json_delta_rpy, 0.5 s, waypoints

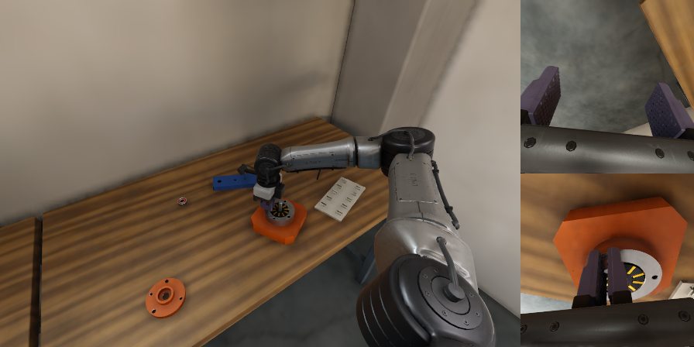R 298 -604 937, 0 0 -100, -19 -98 0, 7. L 517 82 1158, 0 0 -100, 0 -100 0, 94. Base. Head -75 40. Camera 182 -82 1516, 20 -74 -65, -97 -26 0

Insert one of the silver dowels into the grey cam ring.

{"right": {"position": {"x": 0.1, "y": 0.0, "z": -3.9}, "rotation": {"roll": -0.1, "pitch": 0.0, "yaw": 0.0}, "grip": 0.23}, "left": {"position": {"x": -0.1, "y": -0.2, "z": 0.0}}}
